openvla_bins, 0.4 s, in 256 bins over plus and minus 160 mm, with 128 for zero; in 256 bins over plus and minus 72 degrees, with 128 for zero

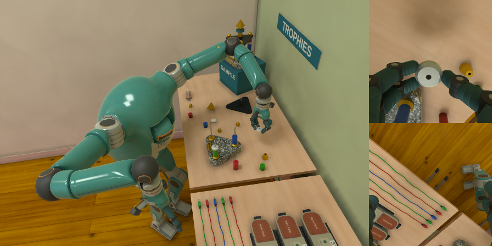R -72 291 816, 12 73 67, -75 -37 55, 126, tips 0 -75 146, 12 74 147, -12 74 147. L 386 30 1306, 12 74 66, 53 52 -67, 25, tips 0 21 145, 12 -22 147, -12 -21 146. Base. Camera 1056, -11 -74 -66

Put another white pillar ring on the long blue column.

128 128 128 128 128 128 255 128 128 128 128 128 128 128 128 128 63 105 91 128 128 128 21 128 128 128 128 128 128 128 128 128 128 128 128
